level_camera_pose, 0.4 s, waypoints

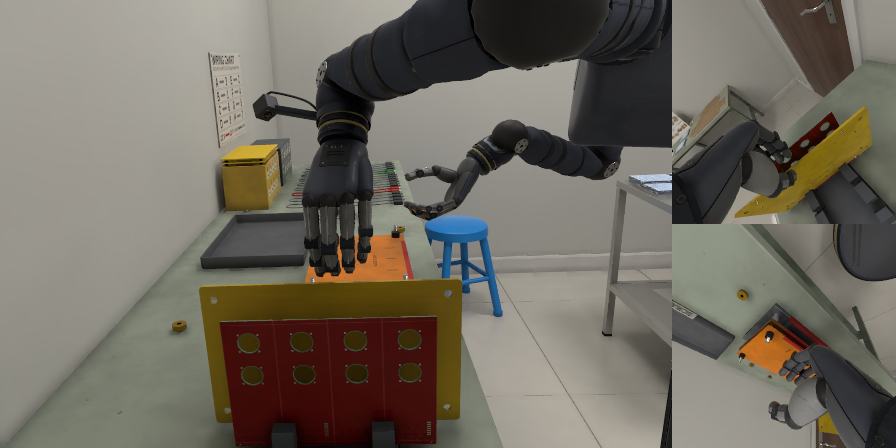R 139 261 1069, -100 -6 -7, -4 98 -18, 40, tips 15 20 124, 21 75 125, 4 74 125, -13 75 122, -28 77 110. L -21 221 593, 0 100 0, 17 0 99, 17, tips 15 -31 124, 21 -63 126, 4 -63 126, -12 -63 122, -28 -65 109. Base. Camera 448, -1 29 96, 100 5 0
R535565517400494493496598482040t500500500i500500500m500500500r500500500l500500500 L495555398500600500517500599017t500500500i500500500m500500500r500500500l500500500 B500500500

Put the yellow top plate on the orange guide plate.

R526564506405468494468592521040t500499500i501500500l500501500 Lr500499500
